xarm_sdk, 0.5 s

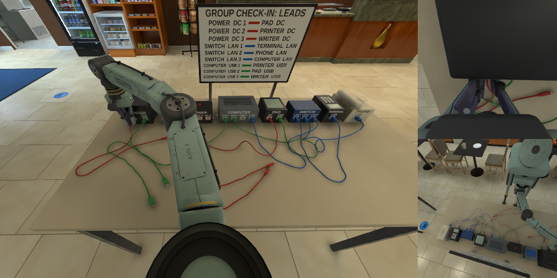R 791 368 848, 2 0 -100, 3 -100 0, 9. Base. Head 0 46. Camera 236 0 1295, 70 0 -72, 0 -100 0
arm.set_servo_cartesian([790.7, 368.1, 847.8, 179.9, -1.1, 1.9])
arm.set_gripper_position(66)
base.move(0.0, 0.0, 0.0)
head.move(-0.1, 45.9)

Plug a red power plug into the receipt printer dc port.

arm.set_servo_cartesian([802.4, 368.1, 848.0, 180.0, -1.7, 1.8])
arm.set_gripper_position(0)
base.move(0.2, -0.2, 0.0)
head.move(0.0, 45.9)
